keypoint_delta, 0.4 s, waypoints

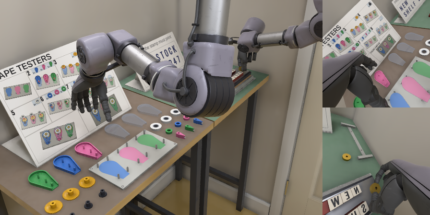R 326 663 1414, 0 100 -9, 10 9 99, 11, tips 15 27 108, 22 63 109, 5 44 66, -11 40 59, -27 39 53. L -185 541 891, 13 98 -14, 54 -19 -82, 96, tips 15 12 123, 26 -105 124, 5 -106 125, -16 -106 122, -40 -102 103. Base. Camera 708, -1 51 86, 100 2 0

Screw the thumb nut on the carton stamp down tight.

R508501496468500522495499483t501506498i500494498m500501497r500502497l500501498 L500500500501500500500499500 B500500500
